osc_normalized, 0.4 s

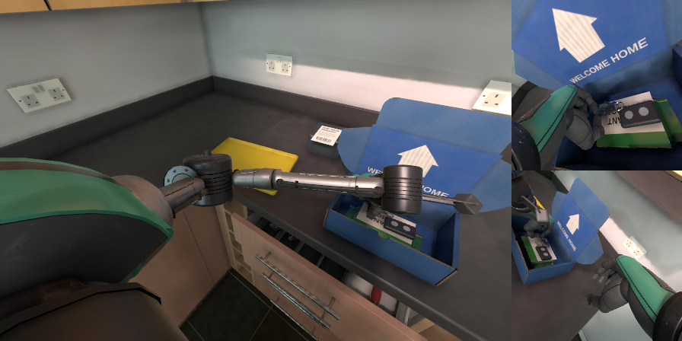R 506 -231 177, 20 16 -97, 78 57 25, 30, tips 15 25 124, 21 69 125, 4 70 126, -13 70 121, -28 72 110. L 518 53 45, 10 4 -99, -93 -34 -10, 0, tips 18 -35 106, 20 -53 108, 7 -45 64, -10 -43 58, -21 -41 52. Base. Head 38 37. Camera 98 54 458, 58 50 -65, 62 -78 -4

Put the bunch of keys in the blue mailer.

[0.000, 0.000, 0.000, 0.000, 0.000, 0.000, 0.38, 0.000, 0.000, 0.000, 0.000, 0.000, 0.000, 0.000, 0.000, 0.000, 0.000, 0.000, 0.000, 0.000, 0.000, 0.000, -0.001, 0.011, -0.086, 0.000, 0.000, 0.000, 1.00, 0.000, 0.000, 0.000, -0.004, 0.011, -0.007, 0.000, 0.000, 0.000, 0.000, 0.000, 0.000, 0.000, 0.000, 0.000, 0.000, 0.000, 0.000, 0.000, 0.000]
